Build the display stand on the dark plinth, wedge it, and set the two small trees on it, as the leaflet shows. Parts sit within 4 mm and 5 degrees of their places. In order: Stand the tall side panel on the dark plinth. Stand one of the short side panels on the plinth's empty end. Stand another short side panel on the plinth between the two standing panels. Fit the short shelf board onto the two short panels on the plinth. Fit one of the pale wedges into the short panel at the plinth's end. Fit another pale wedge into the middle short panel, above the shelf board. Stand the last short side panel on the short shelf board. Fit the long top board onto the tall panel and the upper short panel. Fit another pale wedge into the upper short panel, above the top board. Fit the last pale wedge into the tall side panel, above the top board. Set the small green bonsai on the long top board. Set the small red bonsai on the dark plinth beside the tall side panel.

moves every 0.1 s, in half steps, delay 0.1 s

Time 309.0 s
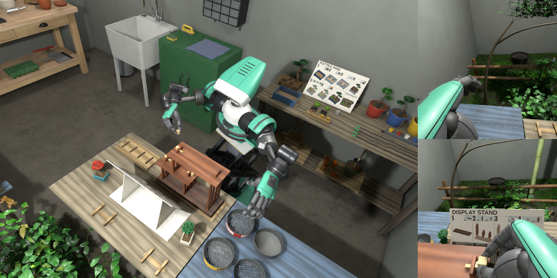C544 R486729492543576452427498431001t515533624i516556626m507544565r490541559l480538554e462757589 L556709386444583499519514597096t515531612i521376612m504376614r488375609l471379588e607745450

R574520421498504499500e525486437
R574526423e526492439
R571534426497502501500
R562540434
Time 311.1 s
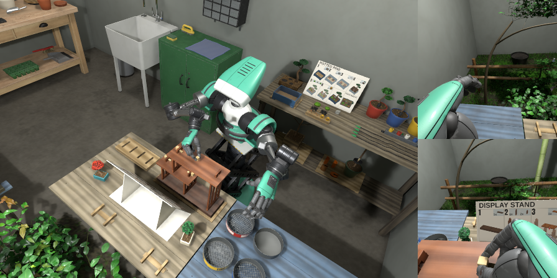C544 R510746466542576451425498434001t515533624i516556626m507544565r490541559l480538554e472759568 L556709386444583499519514597096t515531612i521376612m504376614r488375609l471379588e607745450

R498514499503500499500
R499506502
hold
hold
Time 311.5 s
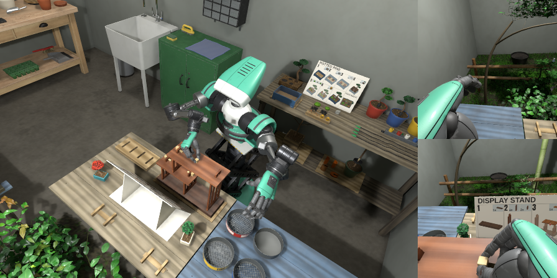C544 R509749466543576452425500434001t515534624i516556626m507544565r490541559l480538554e472760568 L556709386444583499519514597096t515531612i521376612m504376614r488375609l471379588e607745450

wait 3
Lt500499501i499501501m500501500
Lt500496503i498505504m499515503r500509504l500502502
Lt502491507i496511508m500555496r500544506l501519513
Lt500486509i495515510m501571476r501576483l505559513
Lt500485508i496513508m502558462r502570459l508576485
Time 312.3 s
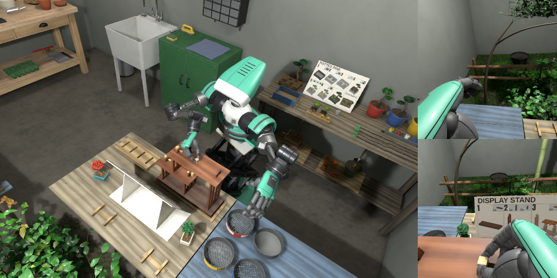C544 R509749466543576452425500434001t515534624i516556626m507544565r490541559l480538554e472760568 L556709386444583499519514597096t515527615i519381616m504397617r488390615l471384593e607745450

Lt502490505r501539453l506558459
Lt500495502m501508485l504524461
Lm501502493l500503480
Lm500502495r501500498l501500494
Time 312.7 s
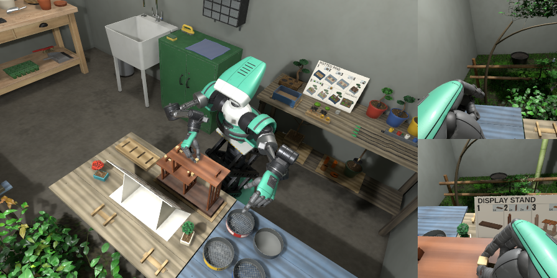C544 R509749466543576452425500434001t515534624i516556626m507544565r490541559l480538554e472760568 L556709386444583499519514597074t517513623i515394623m506455580r489460569l478461567e607745450

Lm500501496r501500499l500499497
Ll501500498
Lr500500499
hold
hold
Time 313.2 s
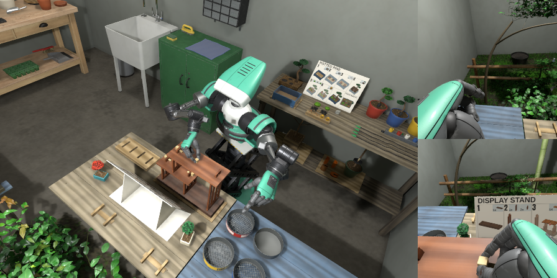C544 R509749466543576452425500434001t515534624i516556626m507544565r490541559l480538554e472760568 L556709386444583499519514597072t515513623i515394623m506456574r490460566l479461560e607745450

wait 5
Rt503522492i504478490l499500500 Lt500498501i500507502
Rt501509497i502491497l499500500 Lt500493502i500513502
Rt500499500i499500500l501500500 Lt500489501i500517501
Rt500499500i499501500l501500500 Lt500488501i500513500
Rt500498500i499501500 Lt500489500i500511500
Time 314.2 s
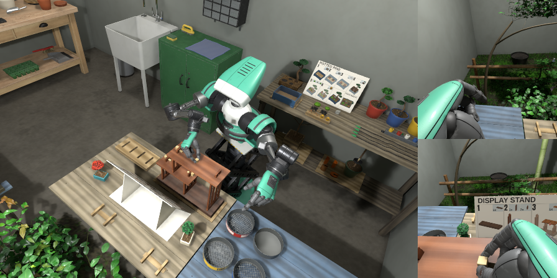C544 R509749466543576452425500434003t515533624i516557626m507543565r490541558l479538554e472760568 L556709386444583499519514597059t516506625i515407626m506456574r490460566l479461560e607745450

Rt500498500i500502500 Lt500490500i500512500
Rt500496500i499505499m500500501r500500501 Lt500489500i500512500
Rt500492500i499511499m500501503r500500502l500500502 Lt500489500i500512500
Rt500495500i499509499m500500504 Lt500490500i500510500
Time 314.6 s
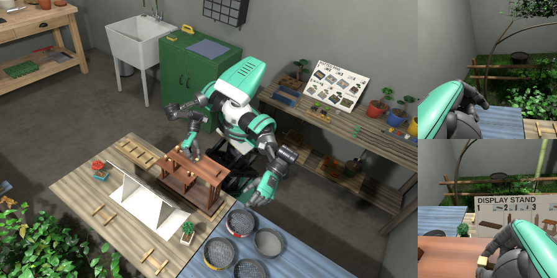C544 R509749466543576452425501434007t514530624i516560626m507544566r490541559l479538554e472760568 L556709386444583499519514597038t516492625i515422625m506456574r490460566l479461560e607745450

Rt501498500i500505500m499500504r500500502l500501504 Lt500491500i500505500
Rm499501504r500500502 Lt500491500i500504500
Rm500500502l500501503 Lt500500499
Rt500501500m500500502r500500502 Lt500489497i501515496m500500498r500500498l500500499
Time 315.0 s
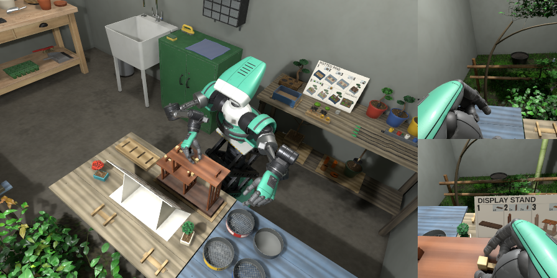C544 R509749466543576452425500434016t515525624i515568625m506544570r491541561l479539558e472760568 L556709386444583499519514597022t515481625i515431625m506456574r490460566l479461560e607745450

Rm500500502r500500502 Lt499497500i499501500m500501500r500500499l499500500
Rm500500502 Lm500500501r500499500l500500501
Rm500500502r499500502 Lt500500501i500496501m500500501r500500501l500500501
Li500497500l501500500
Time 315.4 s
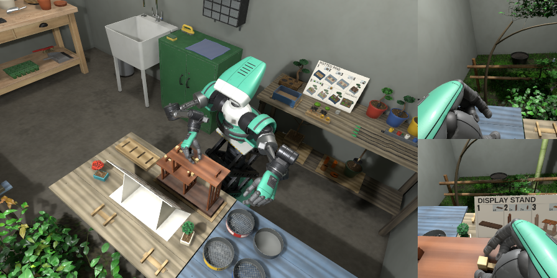C544 R509749466543576452425500434015t515526624i515568625m506544573r491541564l479539559e472760568 L556709386444583499519514597014t515476624i515435625m506457574r490460565l478461560e607745450

Rr500500502 Li500498500
L499500502t500499500
L490508518502504501500
R499498502 L478518541504510501500
R490484511 L466528565506514502500
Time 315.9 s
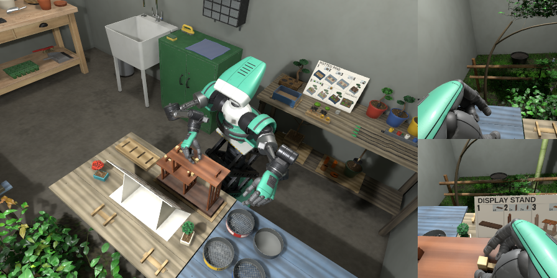C544 R510749466543576452425500434015t515526624i515568625m506544574r490541566l479539559e472760568 L555710387444583499519514597014t515474624i515433625m506456574r490460566l479461560e607746450

R479464525 L459536581506518502500
R463458547e478484535 L451540591508522503500
R451466566e470492553 L450542593508522503500e513544504
R440478581e466506571 L448542594509522503500e523536506
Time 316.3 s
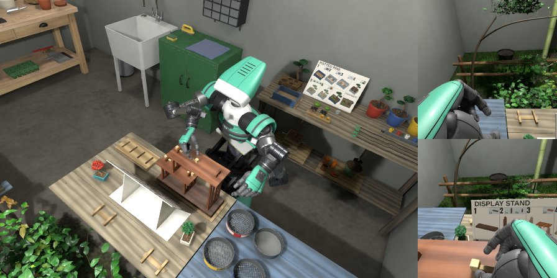C544 R506744471543576452425500434015t515526624i515568625m506544574r490541566l479539559e470758571 L547717402444582509530511595014t515474624i515433625m506456574r490460566l479461560e609755450

R435486588 L450542595509522503500
R434492592 L450542595509524503500
R434498592 L448542594508524503500
R434502592 L448542594508522503500
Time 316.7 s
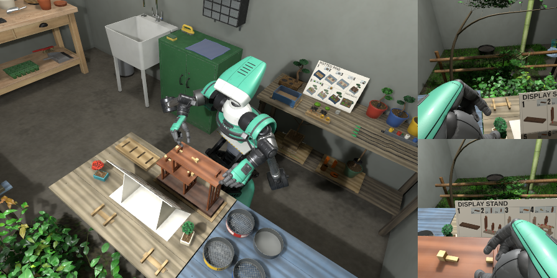C544 R493741488543576451425500434015t515526624i515568625m506544574r490541566l479539559e464760587 L537725421444580521544507590014t515474624i515433625m506456574r490460566l479461560e612763451

R434506592 L448542593509522503500
R434508592501498498500 L450542593509522503500
R434512592 L450542593508522503500
R434516592 L453540586508520503500
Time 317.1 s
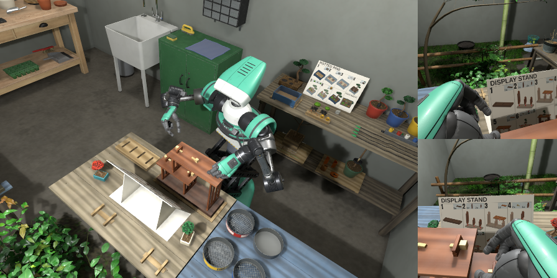C544 R479742507543576452425500434015t515526624i515568625m506544574r490541566l479539559e461765605 L526734441447578534557503582014t515474624i515433625m506456574r490460566l479461560e608772452

R435520590 L457536579508518503500
R437522589e521508604 L466528565506516502500
R437524589e529504604 L475520549504512501500
R436528591 L487512527
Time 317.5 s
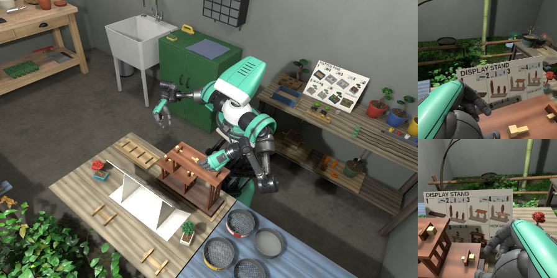C544 R466746525543576452425500433015t515526624i515568625m506544574r490541566l479539559e464769626 L518742457450575544567501575014t515474624i515433625m506456574r490460566l479461560e604778454

R437530589 L494504511502504501500
R437534589
R438534587e545496576 L501500498500500500500
R438536587e541510556
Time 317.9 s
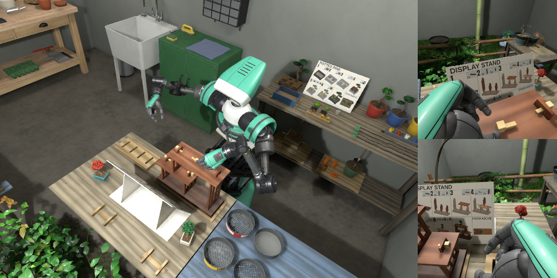C544 R453752543543576452425500433015t515526624i515568625m506544574r490541566l479539559e472768646 L516743461452574547569500572014t515474624i515433625m506456574r490460566l479461560e603779455

R438540585501500498500e536532533
R438542585 L500498500
R440544586
R445542579
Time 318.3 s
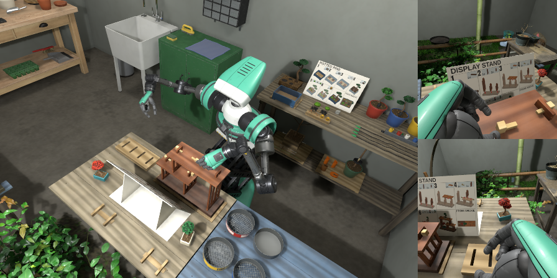C544 R440759560543576452425500434015t515526624i515568625m506544574r490541566l479539559e479773654 L516743460451574546569500572014t515474624i515433625m506456574r490460566l479461560e603779455

R450538570
R458532556
R469526542
R481514525
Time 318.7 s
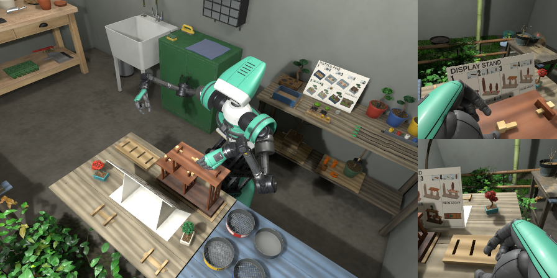C544 R430767575543576452425500434015t515526624i515568625m506544574r490541566l479539559e483779654 L516743460452574546569500572014t515474624i515433625m506456574r490460566l479461560e603779455

hold
hold
R503500499
hold
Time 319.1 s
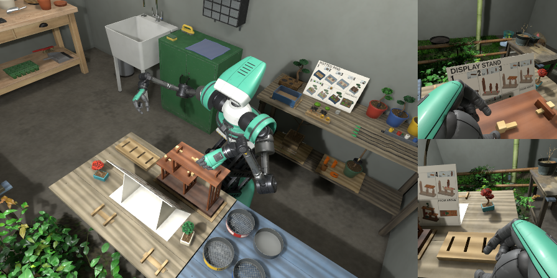C544 R427769578543576452425501433015t515526624i515568625m506544574r490541566l479539559e483780654 L516743460452574546569500572014t515474624i515433625m506456574r490460566l479461560e603779455

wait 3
L500500500
hold
hold
L491514508
L484528516
L480534521501502503500
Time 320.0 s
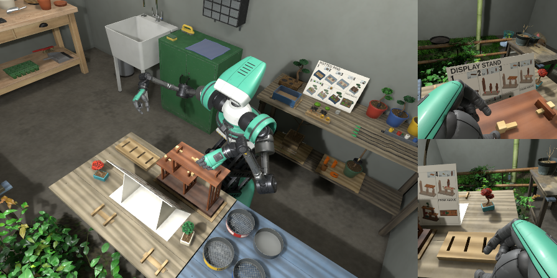C544 R427769578543576452425501434015t515526624i515568625m506544574r490541566l479539559e483780654 L515744461452574546569500573014t515474624i515433625m506456574r490460566l479461560e603780455

L482528517
L489516509
L497506503
hold
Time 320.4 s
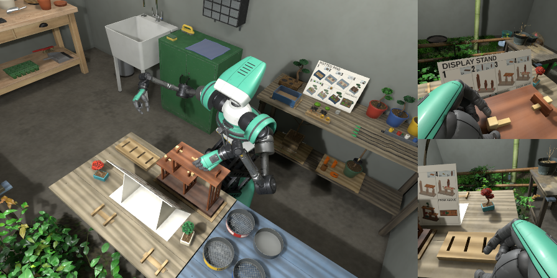C544 R427769578543576452425501434015t515526624i515568625m506544574r490541566l479539559e483780654 L512750464451574547569500572014t515474624i515433625m506456574r490460566l479461560e603784457

hold
Lt500497500i500502500
Lt500495500i500504500
Li500504500
Lt500496500i500504500
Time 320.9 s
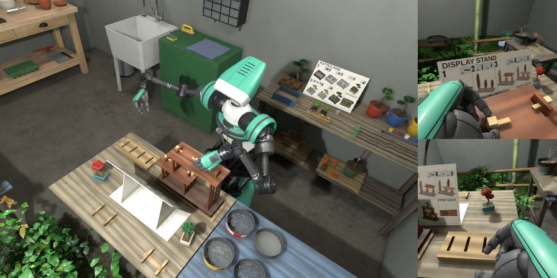C544 R427769578543576452425501434015t515526624i515568625m506544574r490541566l479539559e483780654 L512750464451574547569500572010t515471624i515435625m506457574r490460566l479461560e603784457

Lt500496500i500504500
Lt500496500i500504500
Lt499496500i500505500
Lt500496500i501505500
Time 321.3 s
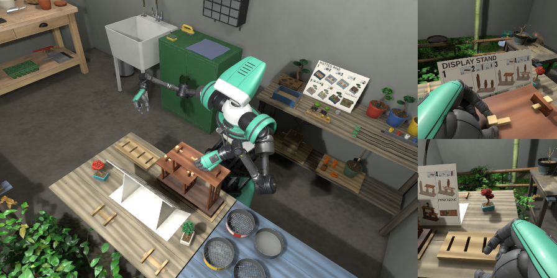C544 R427769578543576452425501434015t515526624i515568625m506544574r490541566l479539559e483780654 L512750464451574547569500572003t515467624i515439626m506457574r490460566l479461560e603784457

Lt500496498i501505498
Lt501486495i502514495m500500497r500500498l500500498
Lt503477490i504522490r500500497
Lt503475490i504523490m500500497r500500497l501500497
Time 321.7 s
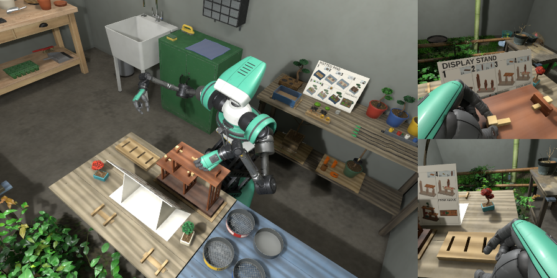C544 R427769578543576452425501434015t515526624i515568625m506544574r490541566l479539559e483780654 L512750464451574547569500572001t515465624i516442625m506456573r490460565l479461559e603784457

Lm500500497r500500497
Li503524489m500500497r500500497l501499497
Lm500500497r500500497
Lm500500497r500500497l500500498
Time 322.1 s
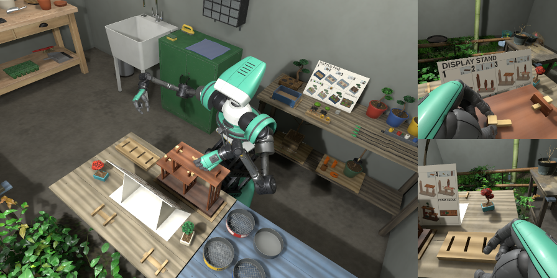C544 R427769578543576452425501434015t515526624i515568625m506544574r490541566l479539559e483780654 L512750464451574547569500572000t514464624i517442625m506456569r490460561l479460555e603784457

Lt505477490i504523489m500500497r500500497l500500498
Ll501502500
hold
hold
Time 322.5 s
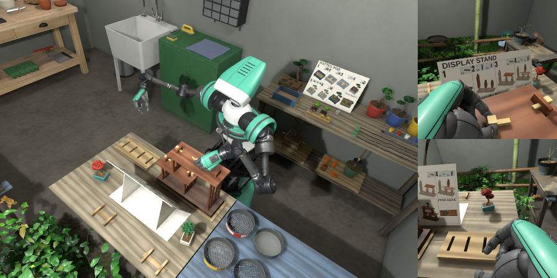C544 R427769578543576452425501434015t515526624i515568625m506544574r490541566l479539559e483780654 L512750464451574547569500572000t515464624i516442625m506456566r491460558l479461554e603784457

hold
hold
Lt503476491
hold
hold
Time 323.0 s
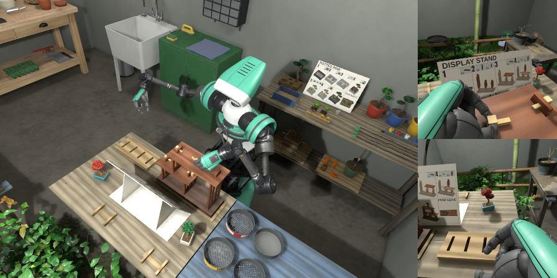C544 R427769578543576452425501434015t515526624i515568625m506544574r490541566l479539559e483780654 L512750464451574547569500572000t515465624i516442625m506456566r491460558l480462554e603784457

hold
hold
L502476501
L509454497500498500500
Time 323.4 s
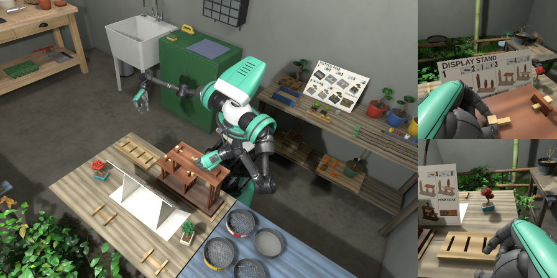C544 R427769578543576452425501434015t515526624i515568625m506544574r490541566l479539559e483780654 L512750464451574547569500572001t515465624i516442625m506456566r491460558l480462554e603784457

L532442485500496500500
L558444471500494500500
L579452459500492500500e552468490
L589462454500492500500e571468494
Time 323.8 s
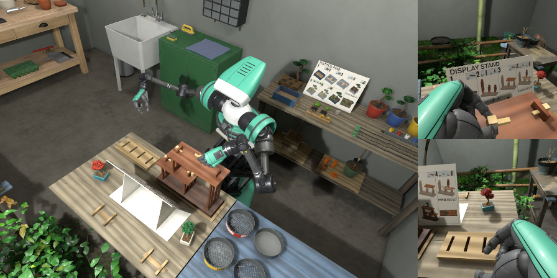C544 R427769578543576452425501434015t515526624i515568625m506544574r490541566l479539559e483780654 L517740461450574545568500574001t515465624i516442625m506456566r491460558l480462554e603778454

L592478446501492498500e577480502
L589490441501492498500e583490510
L583508439501494498500
L575524438498494499500
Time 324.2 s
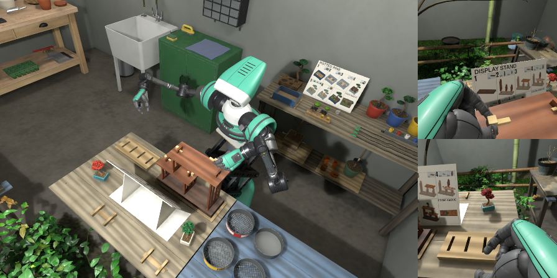C544 R427769578543576452425501434015t515526624i515568625m506544574r490541566l479539559e483780654 L536735451448574543563500578001t515465624i516442625m506456566r491460558l480462554e618774455

L558544445498494499500e536538526
L536556455501494498500e530540529
L514554475
L498544493
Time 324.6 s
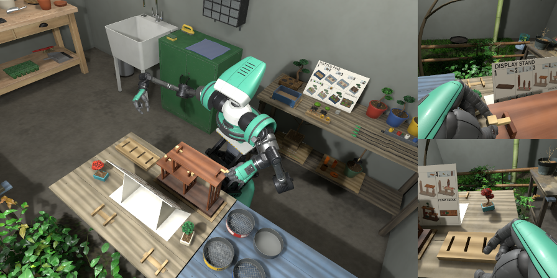C544 R427769578543576452425501434015t515526624i515568625m506544574r490541566l479539559e483780654 L548742439446574540560500580001t515465624i516442625m506456566r491460558l480462554e626781460

L493526502
L497510503
hold
hold
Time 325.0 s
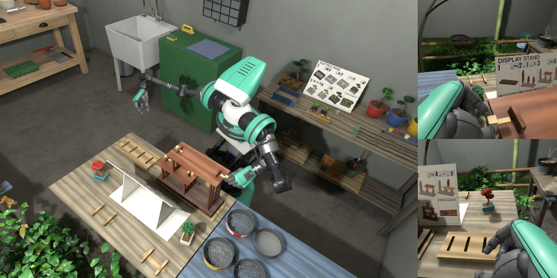C544 R427769578543576452425501434015t515526624i515568625m506544574r490541566l479539559e483780654 L547748439446574540559500581001t515465624i516442625m506456566r491460558l480462554e626785462

L499502502500496500500
L496506505499494502500
L496508507499494502500
L496506507499494502500
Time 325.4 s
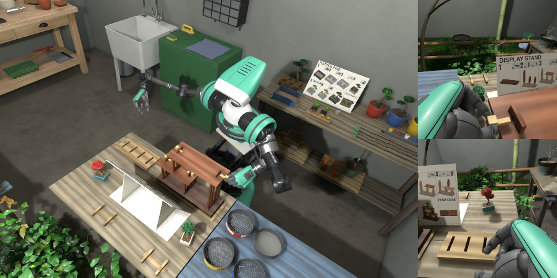C544 R427769578543576452425501434015t515526624i515568625m506544574r490541566l479539559e483780654 L548749439445574539558500582001t515465624i516442625m506456566r491460558l480462554e626786463

L494504506
L491502508
L489500509
L489498509
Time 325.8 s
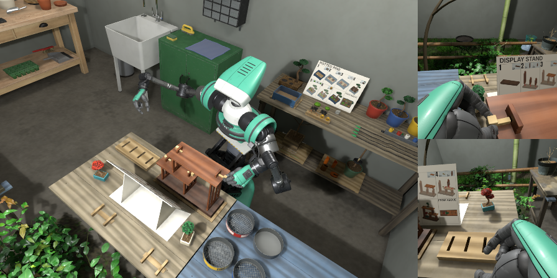C544 R427769578543576452425501434015t515526624i515568625m506544574r490541566l479539559e483780654 L546750440443574537555501583001t515465624i516442625m506456566r491460558l480462554e626788464

hold
hold
L500500500
hold
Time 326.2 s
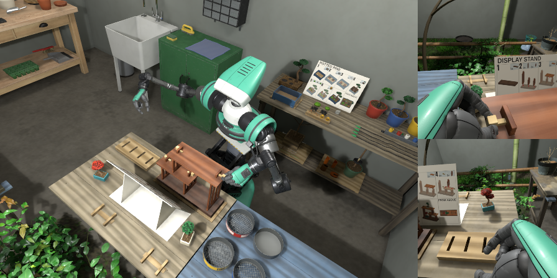C544 R427769578543576452425501434015t515526624i515568625m506544574r490541566l479539559e483780654 L544750441443574537555501583001t515465624i516442625m506456566r491460558l480462554e626788463

hold
hold
hold
L494500506
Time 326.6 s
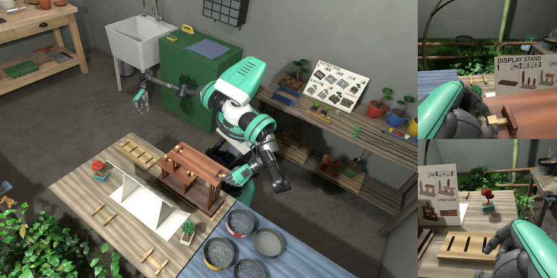C544 R427769578543576452425501434015t515526624i515568625m506544574r490541566l479539559e483780654 L544750441443574537555501583001t515465624i516442625m506456566r491460558l480462554e626788463

L485500512
L480500517
L480500515
L489500509
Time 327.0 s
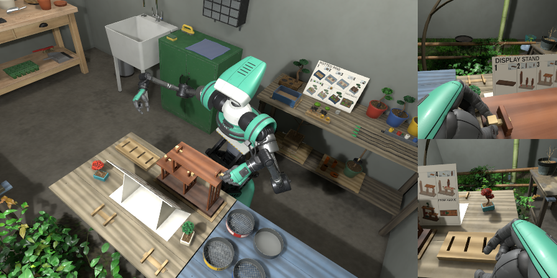C544 R427769578543576452425501434015t515526624i515568625m506544574r490541566l479539559e483780654 L542750443443574537555501583001t515465624i516442625m506456566r491460558l480462554e625787463

L494500504
hold
hold
L497500503
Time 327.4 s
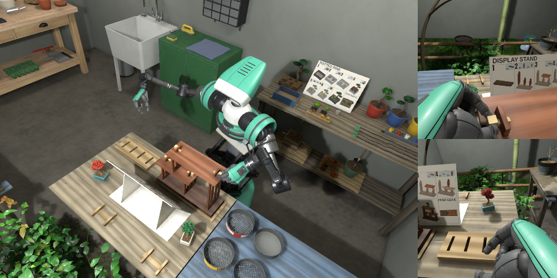C544 R427769578543576452425501434015t515526624i515568625m506544574r490541566l479539559e483780654 L540750444443574537555501583001t516465624i516442625m506456566r491460558l480462554e625787463

L492500506
hold
hold
hold
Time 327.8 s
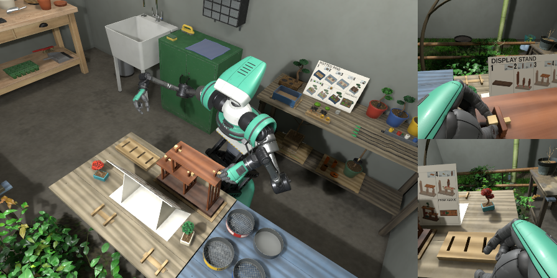C544 R427769578543576452425501434015t515526624i515568625m506544574r490541566l479539559e483780654 L539750445443574537555501583001t516465624i516442625m506456566r491460558l480462554e625786462

L503500499
L503500497
L505500497
L505500497
hold
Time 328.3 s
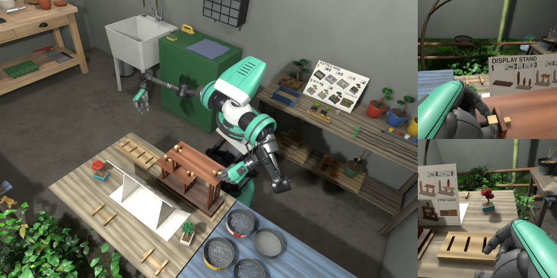C544 R427769578543576452425501434015t515526624i515568625m506544574r490541566l479539559e483780654 L540750445443574537555501583000t516465624i516442625m506456566r491460558l480462554e625786463

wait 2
Lt501488496i502512496l499500500
Lt499500500i500501500l500500501
Lt500501500i500499500l501500500
Lt500502500i500499500l501500500
L500500500t500502500i500498500
Lt500503500i500498500
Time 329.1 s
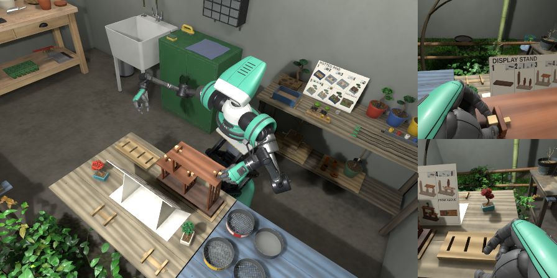C544 R427769578543576452425501434015t515526624i515568625m506544574r490541566l479539559e483780654 L540750445443574537555501583004t516467624i516439625m506456566r491460558l479462554e625787463

Lt500509500i500492500m500500502r500500502l500500501
Lt499510500i499493500m500500505l500500503
Lt499509500i499496500r499499505
Lm500499504r499500504
